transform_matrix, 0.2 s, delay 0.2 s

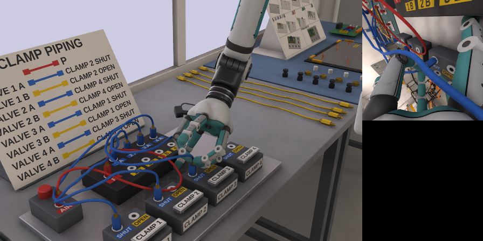R 454 261 85, -13 77 -62, -86 -40 -31, 2, tips 0 -9 132, 103 -33 137, 4 8 132, -7 6 132, -105 -34 136. Base. Camera -2 843 558, 57 -69 -45, -77 -64 -1
matrix: 0.491 -0.861 -0.133 0.454 -0.493 -0.400 0.773 0.261 -0.719 -0.313 -0.621 0.085; gripper: 0.002; thumb: 0.000 -0.009 0.132; index: 0.103 -0.033 0.137; middle: 0.004 0.008 0.132; ring: -0.007 0.006 0.132; little: -0.105 -0.034 0.136
base: 0.000 0.000 0.000

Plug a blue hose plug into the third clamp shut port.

matrix: 0.488 -0.862 -0.134 0.454 -0.491 -0.399 0.775 0.261 -0.722 -0.313 -0.618 0.085; gripper: 0.000; thumb: 0.000 -0.004 0.130; index: 0.104 -0.034 0.136; middle: 0.004 0.005 0.131; ring: -0.003 0.005 0.131; little: -0.105 -0.034 0.135
